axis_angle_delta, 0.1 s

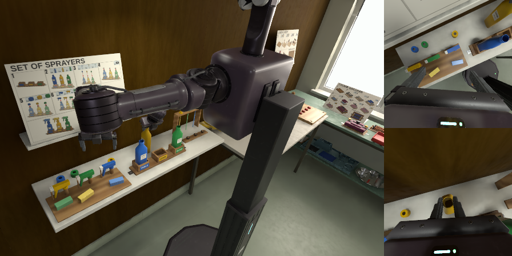R 540 71 964, 57 -11 -81, -19 -98 0, 23. L 423 397 1050, 23 -13 -96, -50 -87 0, 110. Base. Camera -351 731 1691, 55 -65 -53, -70 -70 13

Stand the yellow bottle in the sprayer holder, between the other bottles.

right position: 0.0 0.0 0.8; rotation: 0.86 -0.50 -0.07 0.1; gripper: 0.0
left position: 0.0 0.0 0.0
base: 0.0 0.0 0.0
